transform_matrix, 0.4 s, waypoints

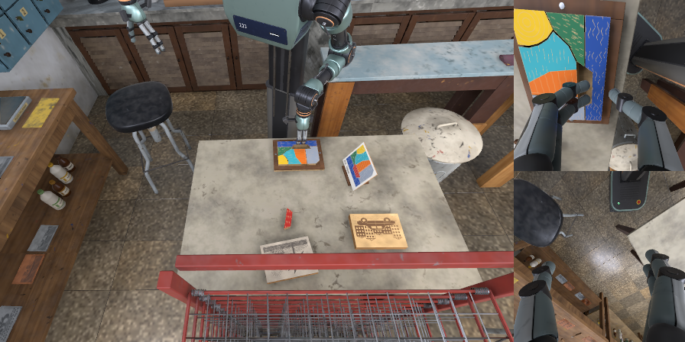R 367 -365 425, 0 0 -100, 0 100 0, 126, tips 0 -75 146, 12 74 147, -12 74 147. L 197 239 60, 0 -1 -100, -84 -54 0, 26, tips 0 22 146, 12 -22 147, -12 -21 147. Base. Camera 945 533 968, -45 -33 -83, -53 84 -5
right matrix: -1.000 0.000 -0.001 0.367 0.000 1.000 0.003 -0.365 0.001 0.003 -1.000 0.425; gripper: 0.126; thumb: 0.000 -0.075 0.146; index: 0.012 0.074 0.147; middle: -0.012 0.074 0.147
left matrix: 0.541 -0.841 0.004 0.197 -0.841 -0.541 -0.013 0.239 0.013 0.004 -1.000 0.060; gripper: 0.026; thumb: 0.000 0.022 0.146; index: 0.012 -0.022 0.147; middle: -0.012 -0.021 0.147
base: 0.000 0.000 0.000

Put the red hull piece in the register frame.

right matrix: -1.000 0.000 -0.001 0.367 0.000 1.000 0.002 -0.365 0.001 0.002 -1.000 0.425
left matrix: 0.541 -0.841 0.004 0.198 -0.841 -0.541 -0.013 0.239 0.013 0.003 -1.000 0.061; gripper: 0.031; thumb: 0.000 0.026 0.147; index: 0.012 -0.025 0.147; middle: -0.012 -0.025 0.148
